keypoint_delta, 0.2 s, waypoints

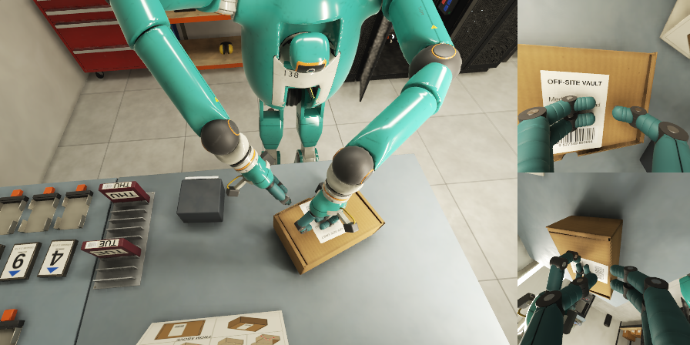R 43 563 281, 54 83 -13, -41 40 82, 17, tips 0 -18 145, 12 17 147, -12 17 147. L 121 624 223, -18 97 -16, -88 -23 -41, 20, tips 0 19 130, 12 -18 131, -12 -18 131. Base. Camera 717, -3 85 53, 100 3 0

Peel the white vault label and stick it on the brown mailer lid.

R447448431477527546470508559t500500500i500501500m500501499 L489507533493497497501500501t500500500i500501500m500492504 B500500500
